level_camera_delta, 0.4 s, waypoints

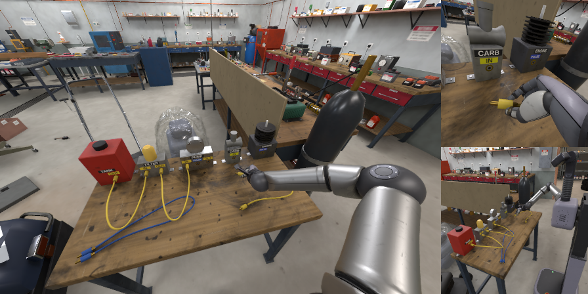R 106 552 463, -48 80 36, 61 1 79, 2, tips 6 30 104, 14 51 106, 6 38 52, -8 36 47. Base. Camera 615, 0 64 77, 100 0 0

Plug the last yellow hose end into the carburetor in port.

R491502533496550496498t511530486i504471485m500500500r500500500 B500500500
